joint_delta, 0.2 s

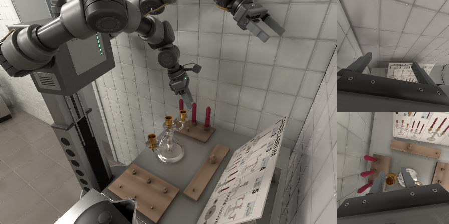R joints 114 -1 -122 93 -55 0 -4, 592 -19 1104, 37 4 -93, 13 -99 1, 45. L joints 116 -22 131 31 48 2 47, 845 4 1371, 75 -40 -53, -46 -89 2, 110. Torso joints 856. Camera 742 -690 1507, -29 79 -54, 95 31 -5

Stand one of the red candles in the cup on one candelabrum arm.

R473505479464635464257500 L499500500498499501501500
